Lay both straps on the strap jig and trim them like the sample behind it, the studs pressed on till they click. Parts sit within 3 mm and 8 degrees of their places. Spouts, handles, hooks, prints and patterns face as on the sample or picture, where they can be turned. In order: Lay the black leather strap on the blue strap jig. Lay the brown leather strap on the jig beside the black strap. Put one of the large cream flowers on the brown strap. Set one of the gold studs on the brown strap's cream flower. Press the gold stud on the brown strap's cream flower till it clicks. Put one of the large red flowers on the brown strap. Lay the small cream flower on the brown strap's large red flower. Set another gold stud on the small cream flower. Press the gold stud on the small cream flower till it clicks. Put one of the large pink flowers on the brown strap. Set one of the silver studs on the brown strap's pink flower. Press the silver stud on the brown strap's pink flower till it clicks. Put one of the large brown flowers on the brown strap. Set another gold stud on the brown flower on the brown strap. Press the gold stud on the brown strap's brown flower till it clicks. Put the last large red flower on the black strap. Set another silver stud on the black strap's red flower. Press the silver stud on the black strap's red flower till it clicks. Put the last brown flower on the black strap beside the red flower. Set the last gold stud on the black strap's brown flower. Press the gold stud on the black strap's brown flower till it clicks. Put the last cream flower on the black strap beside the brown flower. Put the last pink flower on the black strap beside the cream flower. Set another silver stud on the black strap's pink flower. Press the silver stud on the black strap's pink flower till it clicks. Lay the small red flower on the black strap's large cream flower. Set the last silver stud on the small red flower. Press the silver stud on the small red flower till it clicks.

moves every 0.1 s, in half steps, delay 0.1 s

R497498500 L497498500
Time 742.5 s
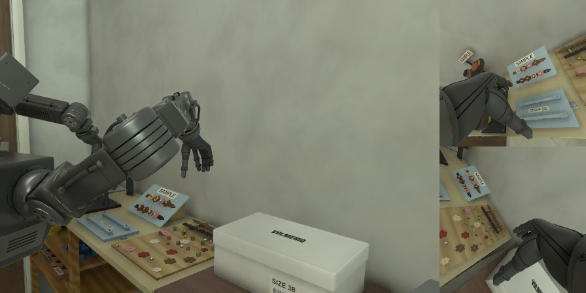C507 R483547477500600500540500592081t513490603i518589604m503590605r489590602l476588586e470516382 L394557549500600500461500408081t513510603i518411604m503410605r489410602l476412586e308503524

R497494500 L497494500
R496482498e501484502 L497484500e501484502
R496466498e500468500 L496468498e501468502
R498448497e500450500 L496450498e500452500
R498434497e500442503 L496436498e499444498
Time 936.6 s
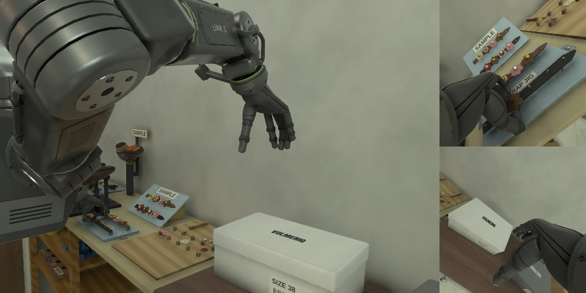C507 R520519404500600500573500568081t513490603i518589604m503590605r489590602l476588586e471489322 L383617564503600496422500437026t513487590i513434592m505464562r492466555l482467550e315528517

L499480498r500501501
L503462498
L526446496500504500500
L557442490501510502500
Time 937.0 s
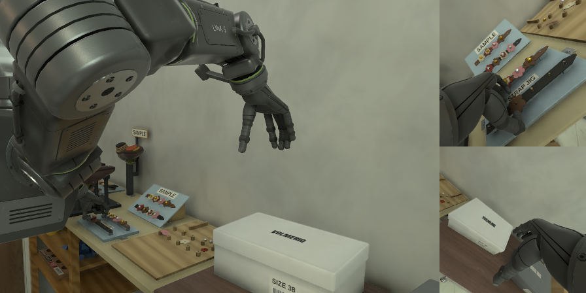C507 R520519404500600500573500568081t513490603i518589604m503590605r489590602l476588586e471489322 L383614564503600496423500437026t513487590i513434592m505463562r492466556l482467550e314527516

L592454487501516502500
L619474483503520500500
L633488482503520500500e580510558
L640496482503522500500e592506562
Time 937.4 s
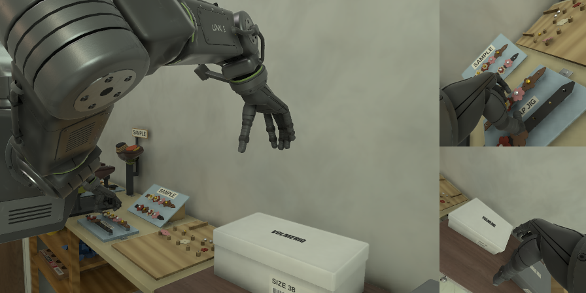C507 R520519404500600500573500568081t513490603i518589604m503590605r489590602l476588586e471489322 L398607562502600496417500444026t513487590i513434592m505463562r492467556l482467550e318528519

L640498482503522500500e602502559
L639498480503522500500
L639496480503522500500
L641496479502522499500
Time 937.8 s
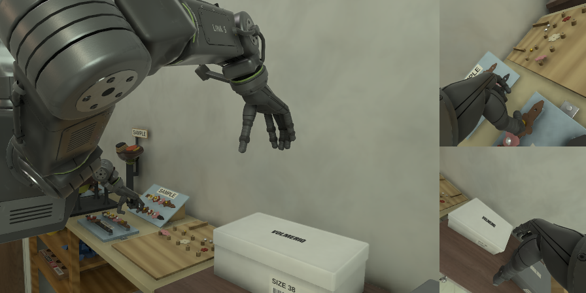C507 R520519404500600500573500568081t513490603i518589604m503590605r489590602l476588586e471489322 L418607559501600497412500453026t513487590i513434592m505463562r492467556l482467550e334529529

L641498479502522499500
L641498479503522500500
L641502479503522500500
L639506480504522499500e634512506
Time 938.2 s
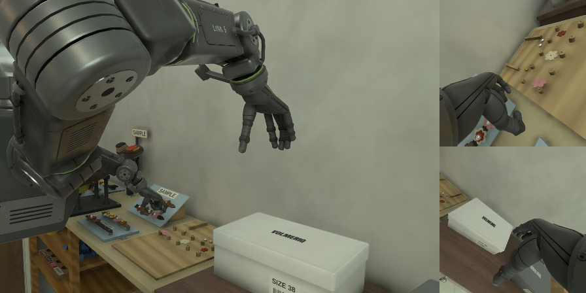C507 R520519404500600500573500568081t513490603i518589604m503590605r489590602l476588586e471489322 L444607556500600498406500466026t513487590i513434592m505463562r492467556l482467550e353530535

L632518480504522499500
L619530483504522499500
L591536486502518499500
L562534490502512499500
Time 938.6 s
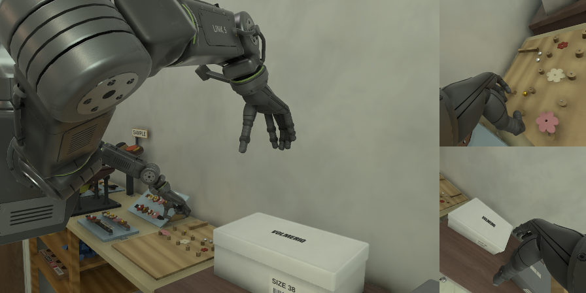C507 R521519404500600500573500568081t513490603i518589604m503590605r489590602l476588586e470490322 L465610553499600500403499478026t513487590i513434592m505463562r492467556l482467550e374533535

L534524495502508499500
hold
hold
hold
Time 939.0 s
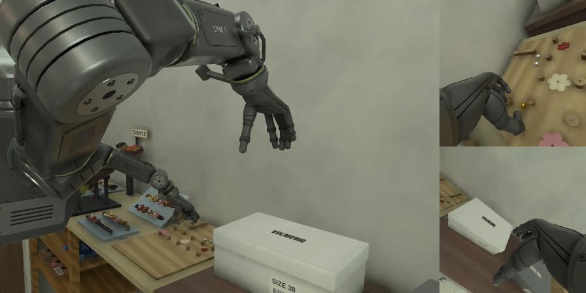C507 R520519404500600500573500568081t513490603i518589604m503590605r489590602l476588586e470490322 L471614552500600500402500482026t513487590i513434592m505463562r492467556l482467550e383538533

L497500500
hold
L497508500t501495500i501505500
L496526498t502491500
L498538497i501505500
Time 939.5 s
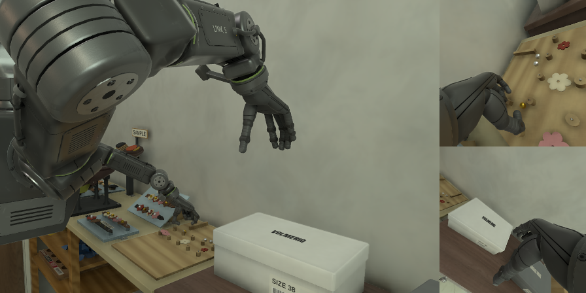C507 R520519404500600500573500568081t513490603i518589604m503590605r489590602l476588586e470490322 L471615553500600500402500482023t513485590i514436592m505463562r492467556l482467550e383538533

L496540498t500499500i500505500
L497530500t499501500i500505500
L497518500t499502500
Lt500498500
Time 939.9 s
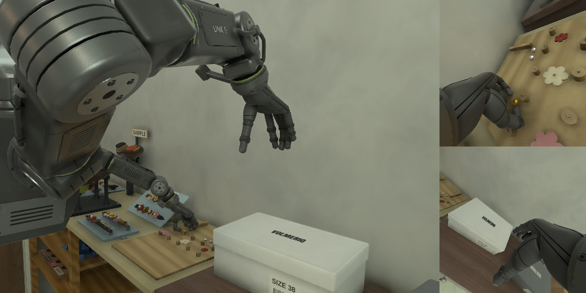C507 R521519404500600500573500568081t513490603i518589604m503590605r489590602l476588586e470490322 L471621552500600500402500482015t514481590i514443592m505463562r492467556l482467550e385542531

Lt501500500i500502499
Lt501495499i501506498m500500499r500499498l501500499
Lt500498500i500501500m500500501r500499500l501501500
Lt500496499i500503499m500500499r500500499l500500499
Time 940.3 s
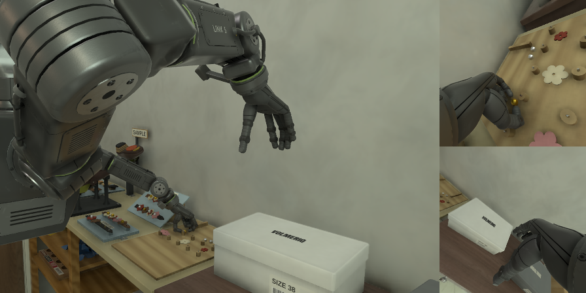C507 R520519404500600500573500568081t513490603i518589604m503590605r489590602l476588586e470490322 L471622552500600500402500482011t514479590i515446591m505464562r492466555l482467550e385543531

Lt500497500i500503501m500500501r500500501l500500501
Lt500497500
Lt500497501i500504501
Lt500497500i500505500
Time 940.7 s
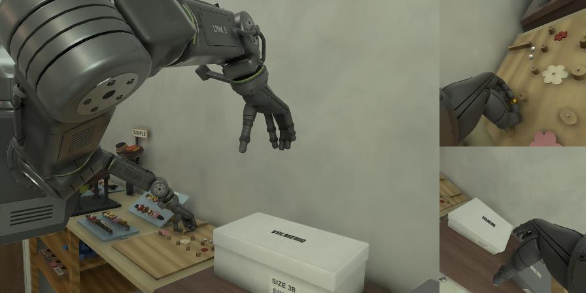C507 R520519404500600500573500568081t513490603i518589604m503590605r489590602l476588586e470490322 L471622552500600500402500482006t514475590i515449592m505464562r492466556l482467550e385543531

Lt501497500i501505500
Lt501497500i501505500
Lt500500499i500502499l500500499
Lt500497498i500504497m500500498r500500498l500500498
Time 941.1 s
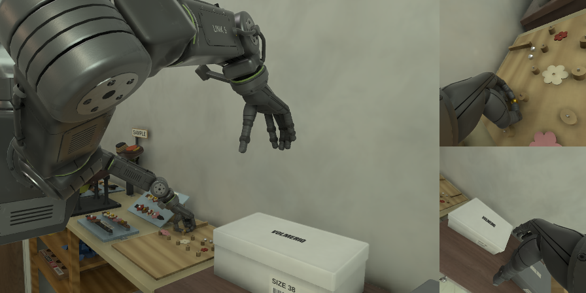C507 R520519404500600500573500568081t513490603i518589604m503590605r489590602l476588586e470490322 L471622552500600500402500482003t515473591i516452593m505464562r492466556l482467551e385543531

Lt500495497i501506496m500500497
L497496500t501494497r500500497l501500498
L497480500t501493498i501507497m500500497l501500498
L496458501m500500497r500500498e490472507
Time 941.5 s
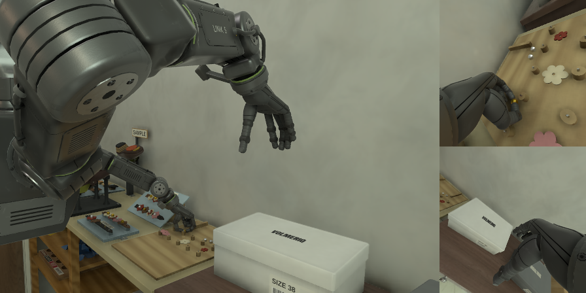C507 R520519404500600500573500568081t513490603i518589604m503590605r489590602l476588586e470490322 L471621552500600500402500482002t515473590i516453592m505464560r492466553l482467548e385543531

L480430503r500500498l500500498e469452515
L458414506t501493497m500500497r500500498l500500498e444442521
L420426509e412448522
L389452514m500500497r500500498l500500498e391462517
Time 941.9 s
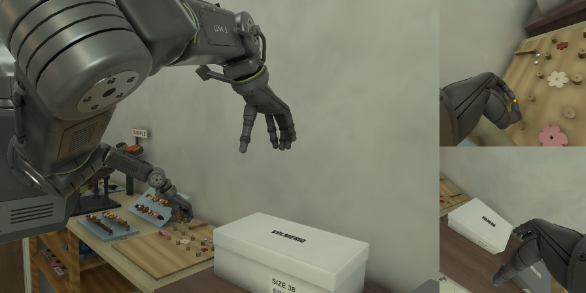C507 R521519404500600500573500568081t513490603i518589604m503590605r489590602l476588586e470489322 L468611553500600501402500482002t515473590i515453592m505463556r492466551l482467546e381536533

L367476518
L358490519
L355496519m500499499r500499498l500499499
L354498517
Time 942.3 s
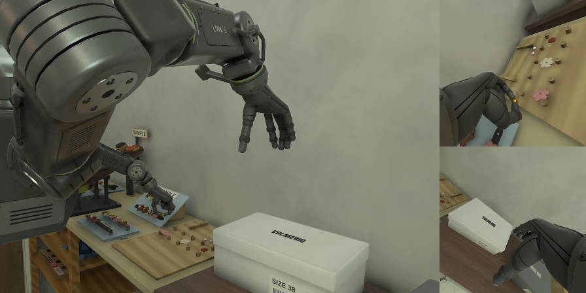C507 R520519404500600500573500568081t513490603i518589604m503590605r489590602l476588586e470489322 L447607556500600501402500482002t515473590i515453592m505463554r492466549l482467544e362531535

L354500517
L353500519
L354500520i502507496m500500499r499499499l500499499
L354500520
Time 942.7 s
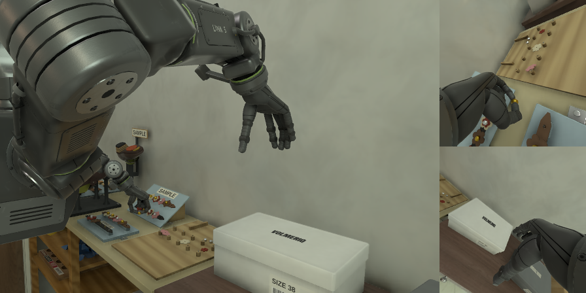C507 R520519404500600500573500568081t513490603i518589604m503590605r489590602l476588586e471489322 L424607559500600501402500482002t515473590i515453592m505463553r492465548l482466544e342530532

L355500519
L357502521
L361508520
L370514518
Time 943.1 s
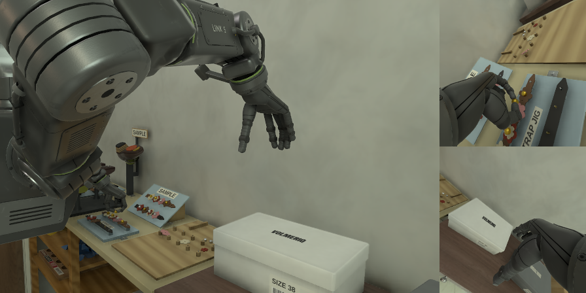C507 R520519404500600500573500568081t513490603i518589604m503590605r489590602l476588586e471489322 L401607563500600500402500482002t515473590i517454592m506463552r491464547l482465543e325529524

L393520513
L423520509
L455516506
hold
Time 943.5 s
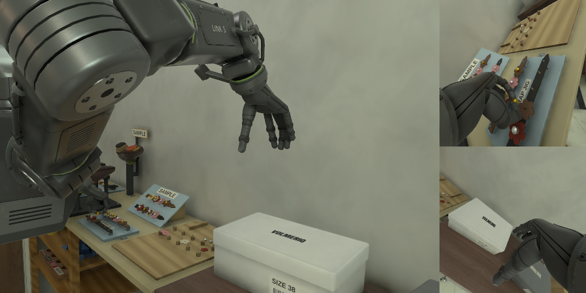C507 R520519404500600500573500568081t513490603i518589604m503590605r489590602l476588586e471489322 L385610565500600500402500482002t515473590i517454592m506463552r491464547l482465543e317528519

hold
L496500498
hold
hold
L501506494505500494500
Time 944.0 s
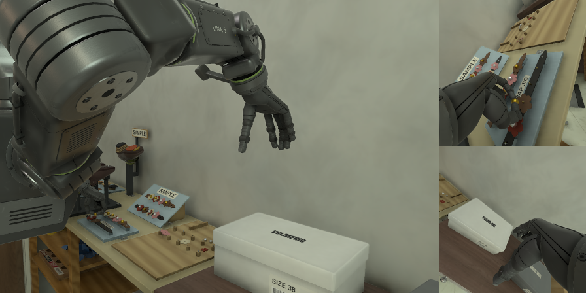C507 R520519404500600500573500568081t513490603i518589604m503590605r489590602l476588586e471489322 L383611565500600500402500482002t515473590i517454592m506463552r491464547l482465543e317528518

L501512492512500489500
L502516489513500488500
L501518492512500489500
L500516493
